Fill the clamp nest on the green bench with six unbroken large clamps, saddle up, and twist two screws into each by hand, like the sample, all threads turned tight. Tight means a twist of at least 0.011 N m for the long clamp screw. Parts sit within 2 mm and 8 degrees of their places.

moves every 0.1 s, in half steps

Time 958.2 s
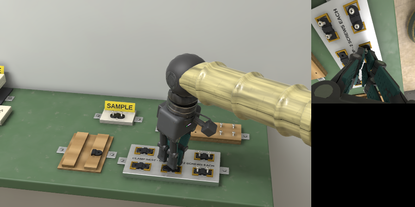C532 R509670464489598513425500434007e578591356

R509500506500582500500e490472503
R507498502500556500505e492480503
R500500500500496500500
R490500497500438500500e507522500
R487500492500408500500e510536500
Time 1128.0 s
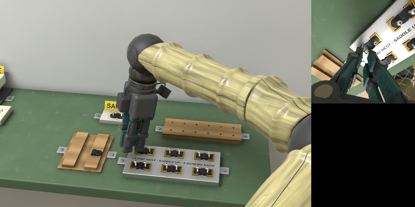C532 R486669476485599492544500410013e559601379

R507498490500406500500e488516514
R507500492500426500494
R500500497500480500500
R494500505500550500500e507494492
R493500510500592500500e512492489
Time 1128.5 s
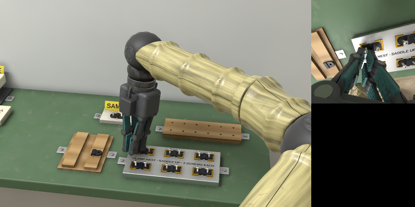C532 R487669475488598488571500430007e558602380

R492500513500604500500e514486485
R493500515500604500500e511480487
R496500515500604500500e509476486
R501500514500602500500e506472488
R503500515500600500500e503470490
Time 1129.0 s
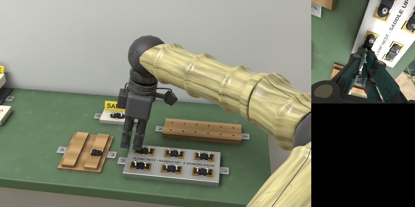C532 R486669479483598503484500401007e560597377

R505500514500598500500e498468494
R507500512500596500500e495466494
R510500510500596500500e490464497
R510500507500592500500e487462499
R511500505502578499500e486464501
